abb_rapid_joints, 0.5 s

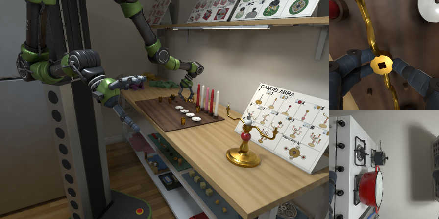R joints 10 -36 141 0 -63 0, 437 -285 343, 97 -18 -14, 14 -2 99, 126, tips 0 -75 146, 12 74 147, -12 74 147. L joints 61 26 52 -21 -112 -32, 274 647 65, 0 1 -100, -86 -51 -1, 20, tips 0 18 144, 12 -18 146, -12 -20 146. Torso joints 816. Base. Camera 728 -747 535, -38 85 -36, 91 41 0
T_ROB_R: MoveAbsJ [10.1,-36.1,140.9,-0.4,-62.7,0.3], vmax, fine, tool0;
T_ROB_R: g_MoveTo 126.1;
T_ROB_R: Set_thumb [0.0,-74.9,145.6];
T_ROB_R: Set_index [11.5,73.7,146.7];
T_ROB_R: Set_middle [-11.5,73.7,146.7];
T_ROB_L: MoveAbsJ [61.1,25.7,52.4,-20.6,-112.1,-32.1], vmax, fine, tool0;
T_ROB_L: g_MoveTo 20.2;
T_ROB_L: Set_thumb [0.0,18.2,144.2];
T_ROB_L: Set_index [11.5,-18.4,145.7];
T_ROB_L: Set_middle [-11.5,-19.8,145.9];
Set_torso [815.8];
Set_base [0.0,0.0,0.0];

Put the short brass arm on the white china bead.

T_ROB_R: MoveAbsJ [11.7,-35.8,140.5,1.0,-62.7,-1.3], vmax, fine, tool0;
T_ROB_R: Set_thumb [0.0,-74.8,145.6];
T_ROB_R: Set_index [11.5,73.6,146.8];
T_ROB_R: Set_middle [-11.5,73.6,146.8];
T_ROB_L: MoveAbsJ [60.8,24.9,54.3,-20.7,-113.1,-32.1], vmax, fine, tool0;
T_ROB_L: g_MoveTo 5.6;
T_ROB_L: Set_thumb [0.0,-3.6,134.3];
T_ROB_L: Set_index [11.5,-1.4,138.8];
T_ROB_L: Set_middle [-11.5,-0.9,138.9];
Set_base [5.5,-13.4,0.8];
